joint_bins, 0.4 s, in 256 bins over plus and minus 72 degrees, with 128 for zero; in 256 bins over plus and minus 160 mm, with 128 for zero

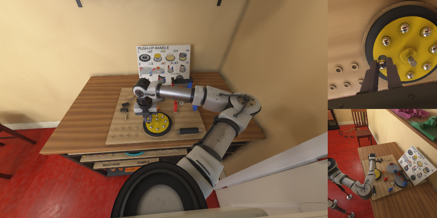R joints 55 95 -88 127 -84 88 -108, 617 57 66, 0 0 -100, -1 -100 0, 15. Torso joints 602. Base. Head -4 49. Camera 248 -6 571, 66 -5 -75, -7 -100 0

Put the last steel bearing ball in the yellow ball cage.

128 128 126 128 126 126 128 1 128 128 128 128 128 128
